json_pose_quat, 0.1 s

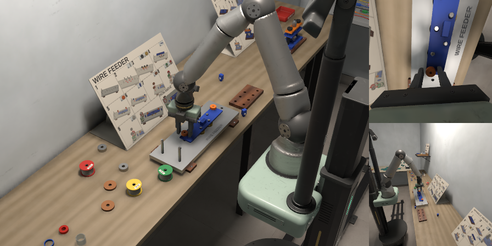R 438 53 66, 0 0 -100, -98 -22 0, 35. Base. Camera -342 1155 1201, 45 -63 -63, -82 -58 0
{"arm": {"position": [0.438, 0.053, 0.066], "rotation": [0.001, 0.781, -0.625, -0.002], "gripper": 0.035}, "base": [0.000, 0.000, 0.000]}

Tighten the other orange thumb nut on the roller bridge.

{"arm": {"rotation": [0.001, 0.905, -0.426, -0.002]}}
